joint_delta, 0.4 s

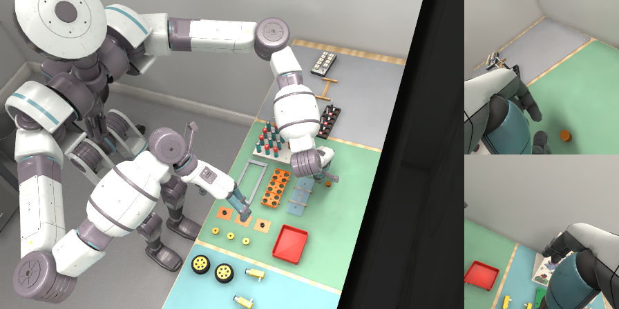R joints 101 48 -66 126 -120 97 -110, 629 -121 409, 0 0 -100, 100 0 0, 119, tips 21 -14 152, 30 130 154, 6 130 155. L joints 99 36 -105 85 65 -102 150, 737 283 65, -1 0 -100, 13 -99 0, 8, tips 24 -38 133, 26 -79 135, 9 -54 93. Torso joints 514. Base. Camera 1128 -562 1558, -40 42 -82, 83 54 -14

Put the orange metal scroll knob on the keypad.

R500501500500501499500500i500500500m500500500 L480490494484483524501500t500500500i500500500m500500500 B500500500
